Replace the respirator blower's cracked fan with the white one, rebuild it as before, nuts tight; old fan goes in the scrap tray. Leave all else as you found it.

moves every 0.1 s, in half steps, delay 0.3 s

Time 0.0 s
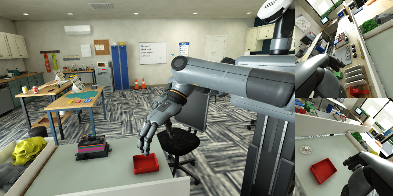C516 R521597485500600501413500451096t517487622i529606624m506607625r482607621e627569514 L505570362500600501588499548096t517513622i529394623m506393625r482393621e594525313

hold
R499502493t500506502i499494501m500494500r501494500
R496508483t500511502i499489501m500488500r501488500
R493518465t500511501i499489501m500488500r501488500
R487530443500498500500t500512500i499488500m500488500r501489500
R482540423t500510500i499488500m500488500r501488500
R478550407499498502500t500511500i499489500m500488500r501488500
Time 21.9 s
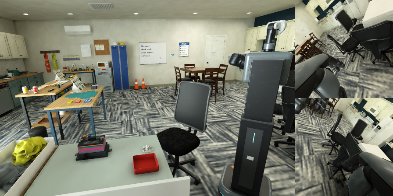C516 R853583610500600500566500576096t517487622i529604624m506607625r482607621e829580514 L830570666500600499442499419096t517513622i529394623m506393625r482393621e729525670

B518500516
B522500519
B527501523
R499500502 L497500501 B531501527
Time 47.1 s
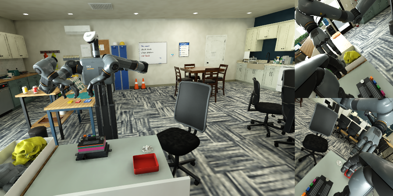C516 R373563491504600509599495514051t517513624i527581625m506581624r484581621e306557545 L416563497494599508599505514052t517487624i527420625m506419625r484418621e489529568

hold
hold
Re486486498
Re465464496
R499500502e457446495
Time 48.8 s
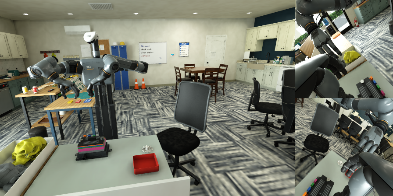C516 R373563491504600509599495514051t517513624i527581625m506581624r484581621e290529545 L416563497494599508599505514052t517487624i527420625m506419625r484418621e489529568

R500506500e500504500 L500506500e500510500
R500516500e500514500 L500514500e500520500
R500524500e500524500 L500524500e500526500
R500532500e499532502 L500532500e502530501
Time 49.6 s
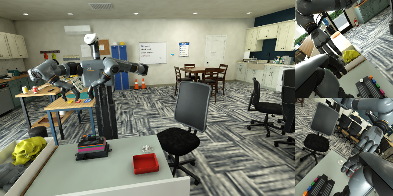C516 R373570491504600509599495514051t517513624i527581625m506581624r484581621e290536545 L416570497494599508599505514052t517487624i527420625m506419625r484418621e489536568

R500540500e500542500 L502542501e500544500
R500538500e500540500 L499540502e500540500
R499540502e499540502 L499538502e499540497
R499538502e499538502 L500538500e499540497
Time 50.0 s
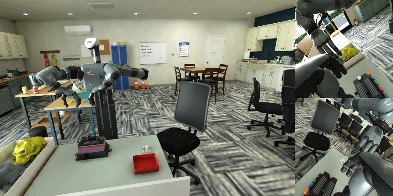C516 R373580490504600509599495514051t517513624i527581625m506581624r484581621e290545545 L417580497494599508599505514052t517487624i527420625m506419625r484418621e489546568

R500538500e500540500 L500540500e500538500
R500538500e500540500 L500538500e500538500
R500538500e500538500 L500536500e500538500
R500536500e500538500 L500536500e500538500
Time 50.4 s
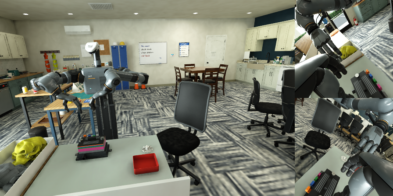C516 R373588491504600509599495514051t517513624i527581625m506581624r484581621e290552545 L416588497494599508599505514052t517487624i527420625m506419625r484418621e489553568

R500540500e500540500 L500540500e500540500
R500540500e500540500 L500540500e500540500
R500540500e499540502 L500542500e500540500
R500532500e500534500 L499534502e500534500
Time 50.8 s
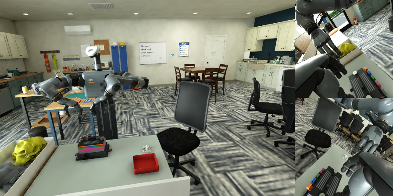C516 R373597490504600509599495514051t517513624i527581625m506581624r484581621e290563545 L416597496494599508599505514052t517487624i527420625m506419625r484418621e489563568

R501532503e500534500 L499530502e500532500
R499534502e499534502 L500532500e502534501
R500536500e500536500 L500536500e500536500
R500534500e500536500 L500536500e500536500
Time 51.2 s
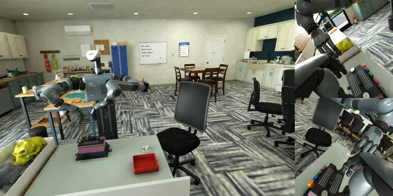C516 R373605490504600509599495514051t517513624i527581625m506581624r484581621e290569545 L416605496494599508599505514052t517487624i527420625m506419625r484418621e489570568

R500536500e500536500 L500536500e500536500
R500536500e500536500 L500536500e500536500
R500536500e500536500 L499536502e500538500
R500534500e500536500 L500534500e500536500
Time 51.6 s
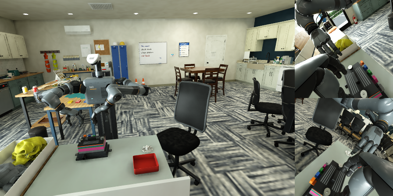C516 R373612491504600509599495514051t517513624i527581625m506581624r484581621e290577545 L416612496494599508599505514052t517487624i527420625m506419625r484418621e489577568

R500536500e499536502 L500536500e502536501
R500538500e499538502 L500538500e502538501
R500540500e499540502 L502540501e502540501
R499540502e500540500 L500538500e500540500
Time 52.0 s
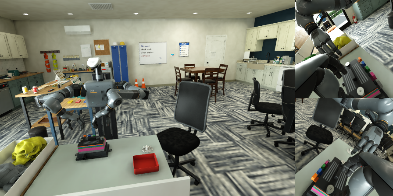C516 R373621490504600509599495514051t517513624i527581625m506581624r484581621e290587545 L416621496494599508599505514052t517487624i527420625m506419625r484418621e489587568

R499534502e500538500 L500534500e500538500
R500526500e500534500 L499526502e500534500
R500516500e500522500 L499516502e500522500
R502508501e500510500 L500508500e500510500
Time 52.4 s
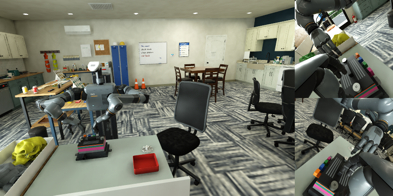C516 R373629491504600509599495514051t517513624i527581625m506581624r484581621e290593545 L416629496494599508599505514052t517487624i527420625m506419625r484418621e489594568

hold
hold
R501504498 L501502503
R504518491501502498500 L498510516
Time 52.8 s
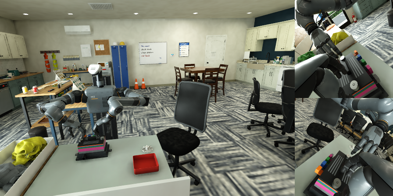C516 R373633490504600509599495514051t517513624i527581625m506581624r484581621e290598545 L416633496494599508599505514052t517487624i527420625m506419625r484418621e489599568

R507534483 L496516531500502500500
R505540487500502500500 L494526545
R502540494 L495534550500502500500
R500530500 L496540535
